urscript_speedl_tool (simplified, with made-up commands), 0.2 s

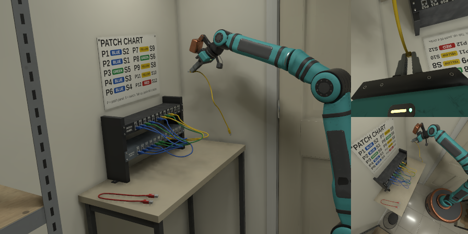R 79 184 1800, -66 63 41, -52 0 -85, 13. Camera 599, -1 23 97, 100 6 0

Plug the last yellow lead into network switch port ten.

speedl(in_tool([-0.001, 0.001, 0.001, -0.02, 0.01, -0.01]), a=5)
rq_move(255)
